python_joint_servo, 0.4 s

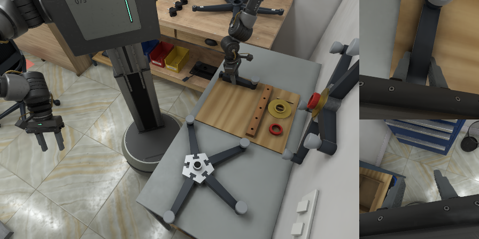R joints 101 29 -147 144 -70 -63 38, 412 -333 173, 55 -13 -82, -23 -97 0, 56. L joints 58 90 -133 125 -6 -47 -40, 179 528 27, 19 21 -96, 74 -67 0, 33. Torso joints 914. Camera 896 90 884, -54 9 -83, 25 97 -7
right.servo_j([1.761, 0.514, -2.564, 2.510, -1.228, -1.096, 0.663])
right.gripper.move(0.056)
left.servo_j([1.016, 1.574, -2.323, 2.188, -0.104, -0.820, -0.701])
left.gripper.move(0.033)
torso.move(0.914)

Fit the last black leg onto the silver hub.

right.servo_j([1.754, 0.529, -2.553, 2.504, -1.224, -1.095, 0.639])
left.servo_j([1.009, 1.710, -2.079, 2.346, -0.428, -0.829, -0.626])
left.gripper.move(0.020)
torso.move(0.916)
